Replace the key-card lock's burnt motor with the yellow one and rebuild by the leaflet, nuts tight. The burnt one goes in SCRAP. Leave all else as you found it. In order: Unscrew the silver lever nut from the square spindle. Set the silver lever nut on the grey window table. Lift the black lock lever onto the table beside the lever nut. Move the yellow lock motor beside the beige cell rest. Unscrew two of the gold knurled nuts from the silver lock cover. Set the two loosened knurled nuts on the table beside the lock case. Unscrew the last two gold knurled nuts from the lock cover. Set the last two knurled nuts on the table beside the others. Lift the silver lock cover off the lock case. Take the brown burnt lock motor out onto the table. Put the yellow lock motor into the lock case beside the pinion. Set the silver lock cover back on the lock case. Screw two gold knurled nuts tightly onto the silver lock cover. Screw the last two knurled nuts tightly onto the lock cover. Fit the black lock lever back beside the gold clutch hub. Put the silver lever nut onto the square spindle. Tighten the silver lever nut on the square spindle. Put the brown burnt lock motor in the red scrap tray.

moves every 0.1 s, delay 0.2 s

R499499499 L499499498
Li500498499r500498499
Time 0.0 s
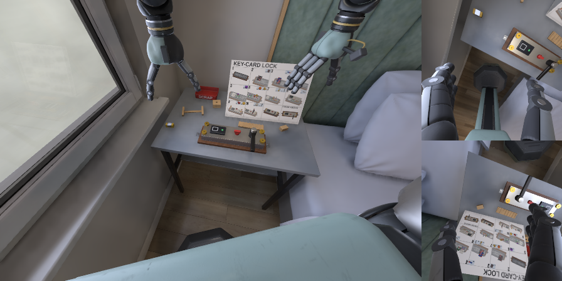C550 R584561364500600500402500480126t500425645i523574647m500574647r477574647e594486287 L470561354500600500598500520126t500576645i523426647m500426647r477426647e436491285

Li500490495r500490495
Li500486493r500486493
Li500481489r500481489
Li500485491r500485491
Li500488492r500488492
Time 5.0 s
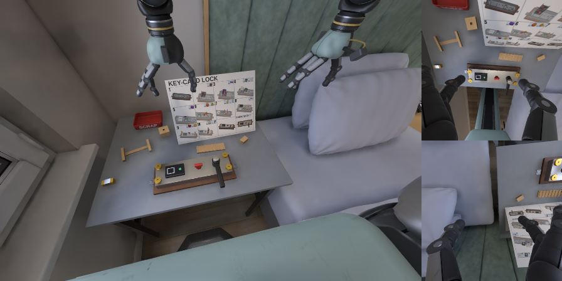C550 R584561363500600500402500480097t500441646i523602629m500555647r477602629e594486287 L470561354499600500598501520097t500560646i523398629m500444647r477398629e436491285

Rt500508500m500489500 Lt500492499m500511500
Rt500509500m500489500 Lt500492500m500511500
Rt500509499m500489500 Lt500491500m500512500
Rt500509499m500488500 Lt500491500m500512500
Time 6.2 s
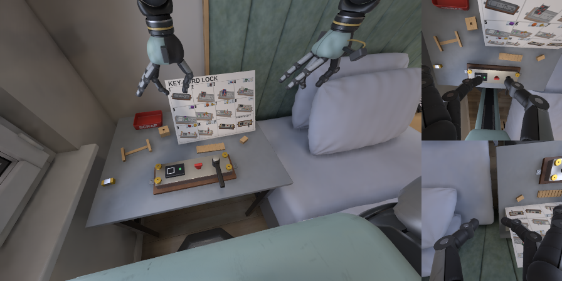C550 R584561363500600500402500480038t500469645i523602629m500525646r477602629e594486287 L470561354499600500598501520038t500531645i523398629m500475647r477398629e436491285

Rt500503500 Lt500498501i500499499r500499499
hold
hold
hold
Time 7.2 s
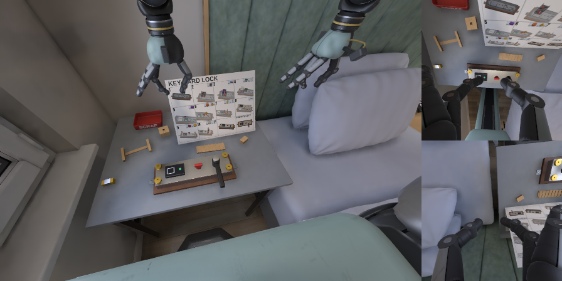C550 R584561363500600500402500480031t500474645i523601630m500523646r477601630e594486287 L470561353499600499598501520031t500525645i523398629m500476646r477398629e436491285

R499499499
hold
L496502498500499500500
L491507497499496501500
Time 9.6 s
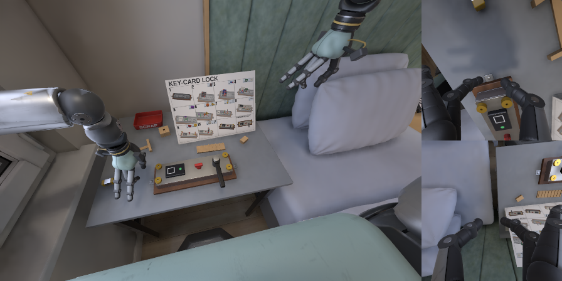C550 R584560363500600500402500480031t500474645i523601631m500523646r477601630e595486287 L431624314500600500516500599031t500525645i523398629m500476646r477398629e374529274

hold
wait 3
L500499500
hold
hold
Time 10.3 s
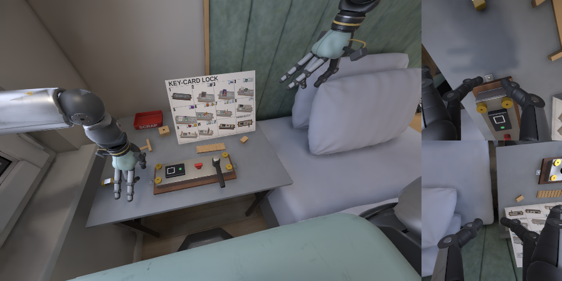C550 R584560363500600500402500480031t500474645i523601631m500523646r477601631e595486287 L431624314500600500517500599031t500525645i523398629m500476646r477398629e374529274

hold
R501499498
R503499498500501500500
R507498497501503501500
R511498496501505501500
R515499494501506502500
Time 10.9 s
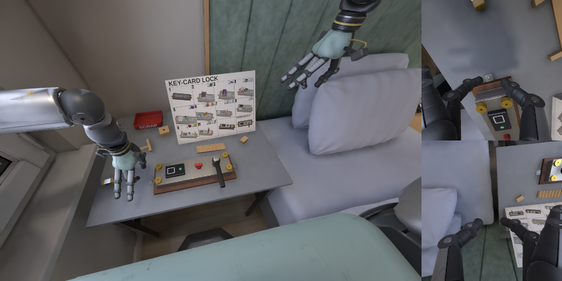C550 R584560363500600500402500481031t500474645i523601631m500523646r477601630e595486287 L431624314500600500517500599031t500525645i523398629m500476646r477398629e374529274

R518499492502507502500
R522500491502509503500
R524501489502511504500e516505487
R526503487501512504500e517505485
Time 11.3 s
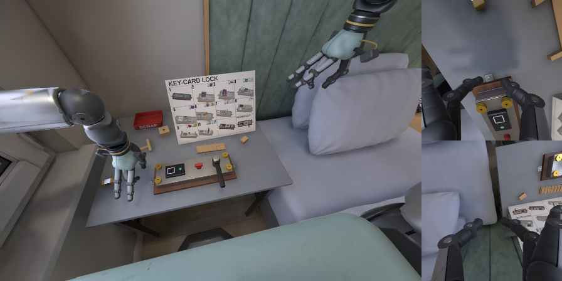C550 R590560361497600502401497490031t500474645i523601631m500523646r477601631e601487283 L431624314500600500517500599031t500525645i523398629m500476646r477398629e374529274

R527505486501512505500e520508484
R527508485501513506500e523512483
R527512484501514506500e525516482
R525516483500515507500e526519482
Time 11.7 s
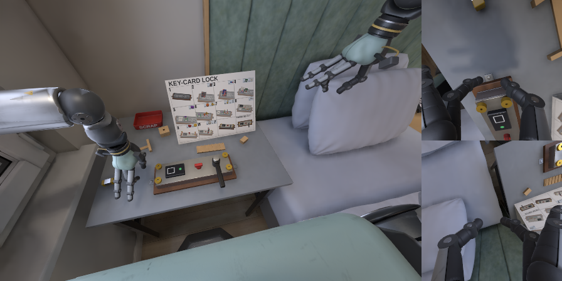C550 R601562357491599506401490507031t500474645i523601631m500523646r477601631e609490276 L431624314500600500517500599031t500525645i523398629m500476646r477398629e374529274

R522520483500515509500e526522482
R517524483499515510500e526525482
R512529483498515510500e526529484
R506532485498514511500e525533487
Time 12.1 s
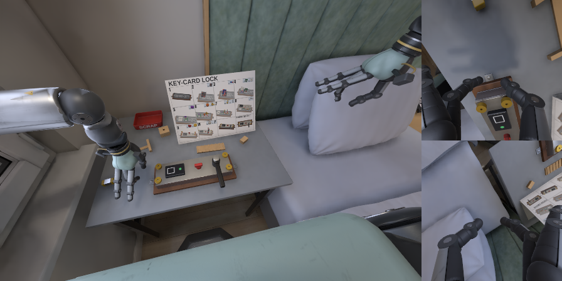C550 R612569350480598510406478528031t500474645i523601631m500523646r477601631e621498267 L431624314500600500517500599031t500525645i523398629m500476646r477398629e374529274

R499534488497512512500
R491536490496511513500
R482538493495510513500
R473539496494508513500
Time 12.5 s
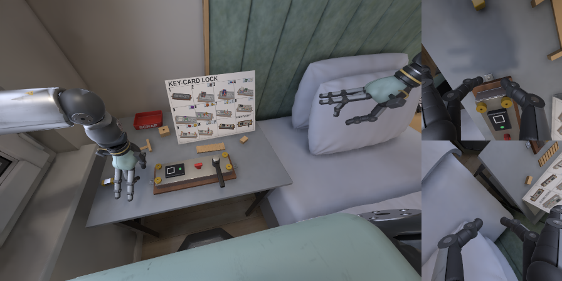C550 R615583344466593512420464548031t500474645i523601631m500523646r477601631e632513261 L431624314500600500517500599031t500525645i523398629m500476646r477398629e374529275

R465537498494506513500e512546508
R456534500493505513500e509549513
R448530503493503512500e504544518
R442526503493501511500e499542523
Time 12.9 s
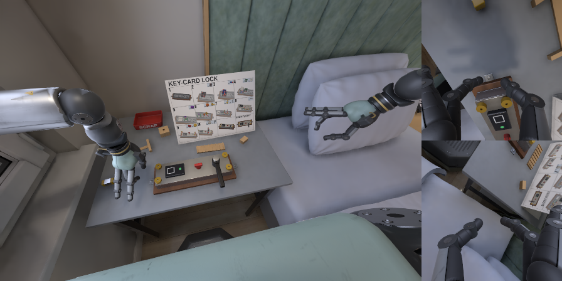C550 R604600343449585509435454561031t500474645i523601631m500523646r477601631e639532261 L431624314500600500517500599031t500525645i523398629m500476646r477398629e374529275

R437520504493498510500
R431514504493496508500
R428510501493495506500e487530537
R427504499494494505500e483522538
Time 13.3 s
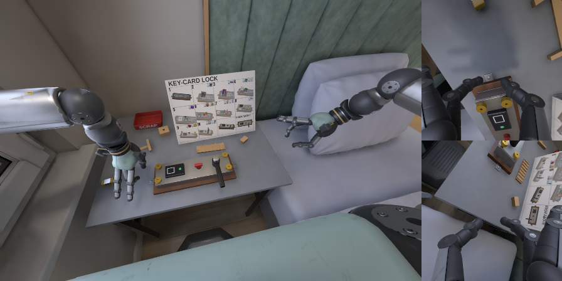C550 R579611345435576501444451567031t500474645i523601631m500523646r477601631e639550270 L431624314500600500517500599031t500525645i523398629m500476646r477398629e373529275

R424499496495493503500e479518543
R428497493496492500500e476511543
R434494490497491499500e474503542
R439492486497491497500e471498540
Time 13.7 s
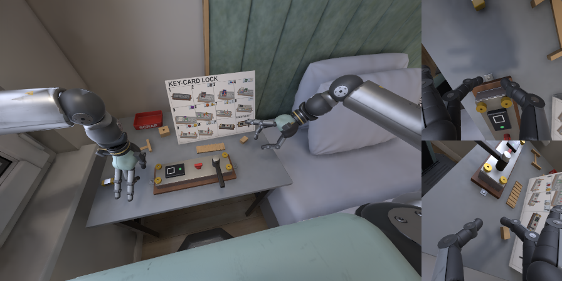C550 R547614344431571487441454566031t500474645i523601631m500523646r477601631e632562287 L431624314500600500517500599031t500525645i523398629m500476646r477398629e374529275

R444492483498491495500e468494541
R449492482500492493500e467488539
R456493482502493491500e467482534
R463494481503493490500e467476531
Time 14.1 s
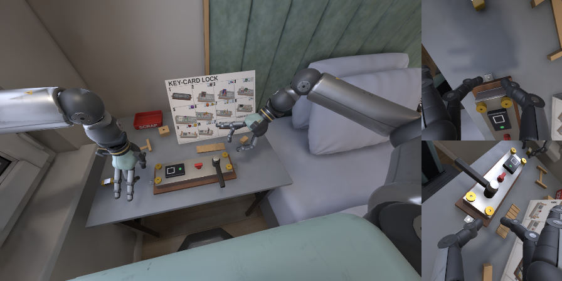C550 R521611338437573474430460559031t500474645i523601631m500523646r477601631e620561305 L431624314500600500517500599031t500525645i523398629m500476646r477398629e374529274

R469496481503493490500e466473526
R475497483504494489500e467471523
R481498485505496488500e467471519
R487499487506497488500e469469514
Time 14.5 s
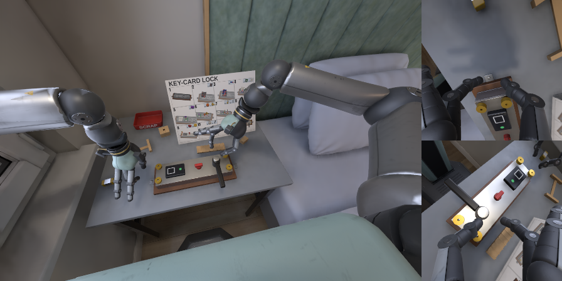C550 R504610330452582471419470550031t500474645i523601631m500523646r477601631e606551318 L431624314500600500517500599031t500525645i523398629m500476646r477398629e374529274

R492501489507497488500e470467510
R496501492507498489500e472468506
R498500494507499489500e473470504
R501501496508499489500e474471502
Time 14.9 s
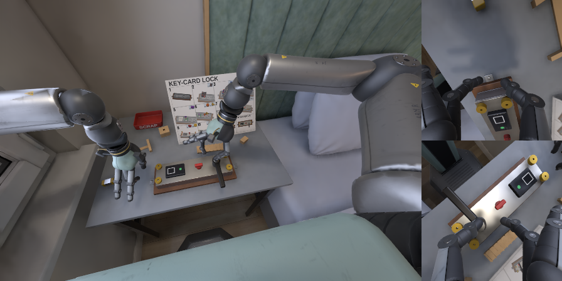C550 R498610325469592476412482544031t500474645i523601631m500523646r477601631e592537325 L431624314500600500517500599031t500525645i523398629m500476646r477398629e374529274

R503501498508500490500e477474500
R504500500507501491500e479477499
R506499501506501493500e482479497
R506499501506500493500e484480496
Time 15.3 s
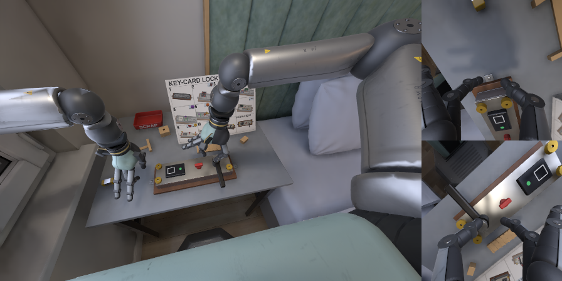C550 R499611324485598487409492541031t500474645i523601631m500523646r477601631e581524325 L431624314500600500517500599031t500525645i523398629m500476646r477398629e374528274

R506499501506500494500e485483496
R506499502505501495500e488487497
R505499502504501496500e490489497 L501499499
R504499501
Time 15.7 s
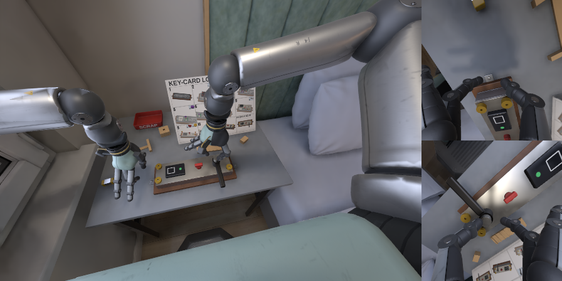C550 R502611325495600496409498542031t500474645i523601631m500523646r477601631e575515324 L431624314500600500517500599031t500525645i523398629m500476646r477398629e374529274

R503499500501500498500
R502499500501500499500
hold
R500499499
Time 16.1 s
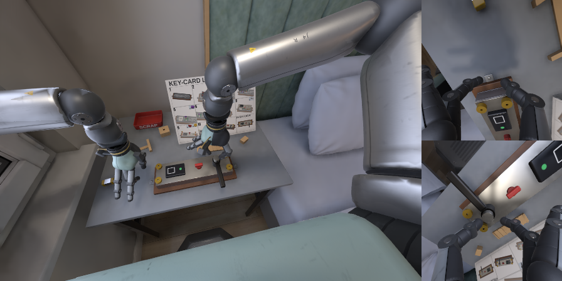C550 R503611326500600499410500543031t500474645i523601631m500523646r477601631e572512323 L431624314500600500517500599031t500525645i523398629m500476646r477398629e374529274

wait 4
R502500499
hold
hold
hold
